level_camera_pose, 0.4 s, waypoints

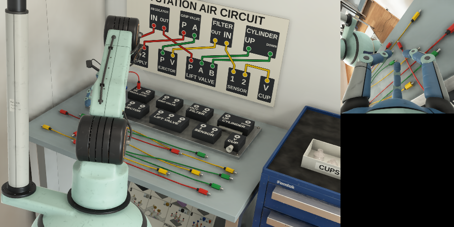R -231 844 1538, -48 61 -64, 16 77 62, 28, tips 0 -22 147, 19 11 146, -19 11 146. Base. Camera 934, 3 49 87, 100 -6 0
R442711635452561436516577562028t500500500i500500500m500500500 B500500500

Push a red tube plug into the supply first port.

R435723627457557430530582549029m500501500
